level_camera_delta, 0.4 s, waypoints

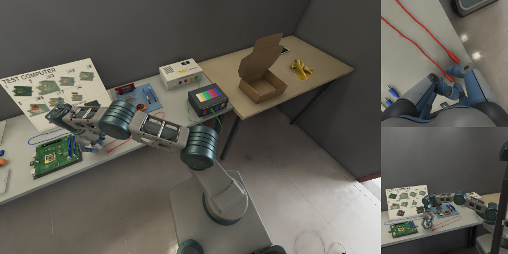R -465 701 368, 8 100 6, -78 10 -62, 0, tips 0 28 121, 18 0 157, 0 45 157, -18 0 157. Base. Camera 731, 0 82 57, 100 0 0

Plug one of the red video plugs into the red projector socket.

R499508501500500500501i500500499m500500500r500500500
